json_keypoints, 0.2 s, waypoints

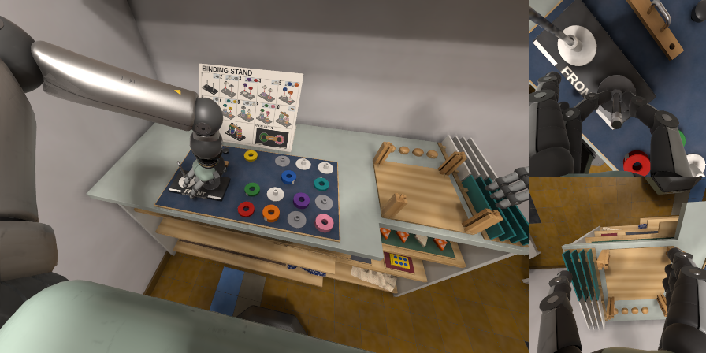R 473 -504 240, 0 0 -100, 0 100 0, 126, tips 0 -75 145, 23 74 147, 0 74 147, -23 74 147. L 517 282 60, 23 25 -94, 72 -70 -1, 12, tips 0 15 145, 23 -81 144, 0 -15 146, -23 -79 145. Base. Head 12 50. Camera 130 15 595, 63 13 -77, 20 -98 0
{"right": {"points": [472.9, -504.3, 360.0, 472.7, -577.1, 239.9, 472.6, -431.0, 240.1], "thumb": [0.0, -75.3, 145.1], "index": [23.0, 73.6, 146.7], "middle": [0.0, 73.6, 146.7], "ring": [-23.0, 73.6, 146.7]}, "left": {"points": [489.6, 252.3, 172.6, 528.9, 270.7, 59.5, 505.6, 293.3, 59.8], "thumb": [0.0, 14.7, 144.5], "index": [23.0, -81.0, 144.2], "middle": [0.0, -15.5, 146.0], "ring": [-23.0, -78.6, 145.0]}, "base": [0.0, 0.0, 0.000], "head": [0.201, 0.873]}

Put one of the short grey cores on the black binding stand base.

{"right": {"points": [472.6, -504.4, 360.1, 472.6, -577.3, 240.0, 472.5, -431.2, 240.2]}, "left": {"points": [488.5, 253.1, 157.9, 524.5, 275.1, 45.0, 509.8, 289.3, 45.0], "thumb": [0.0, 4.6, 140.7], "index": [23.0, -80.7, 144.4], "middle": [0.0, -0.3, 140.0], "ring": [-23.0, -78.5, 145.1]}, "base": [0.0, -0.1, 0.000], "head": [0.199, 0.873]}
